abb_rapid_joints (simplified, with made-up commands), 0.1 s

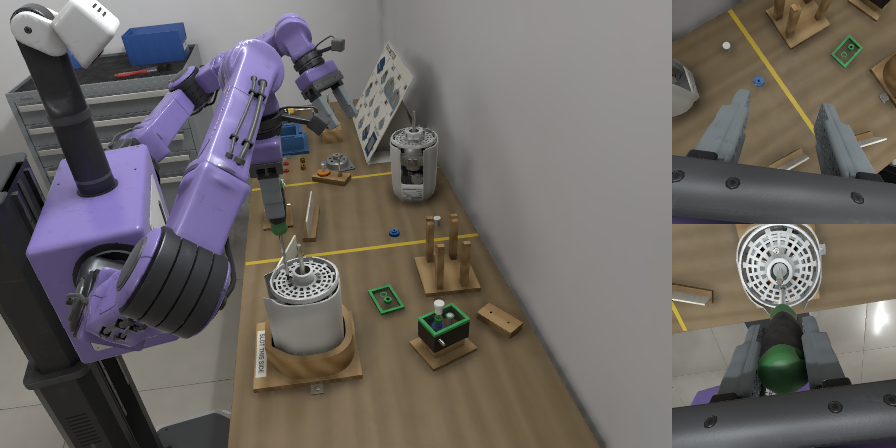R joints 145 50 81 115 87 133 28, 332 -162 341, 0 -1 -100, -16 -99 1, 33. L joints 114 58 94 97 85 93 -39, 547 193 315, 34 -47 -82, -81 -58 -1, 58. Torso joints 641. Base. Camera 268 -883 763, 18 82 -55, 96 -27 -9
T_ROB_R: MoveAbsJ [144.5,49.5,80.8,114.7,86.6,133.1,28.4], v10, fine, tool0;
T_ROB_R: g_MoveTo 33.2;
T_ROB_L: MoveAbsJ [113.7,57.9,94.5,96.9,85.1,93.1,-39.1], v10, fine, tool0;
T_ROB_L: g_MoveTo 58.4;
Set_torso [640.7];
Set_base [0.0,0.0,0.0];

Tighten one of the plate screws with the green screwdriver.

T_ROB_R: MoveAbsJ [143.4,50.1,81.2,114.9,86.7,132.8,68.6], v50, fine, tool0;
T_ROB_R: g_MoveTo 0.3;
T_ROB_L: MoveAbsJ [113.7,57.8,94.4,96.6,85.1,93.2,-39.2], v20, fine, tool0;
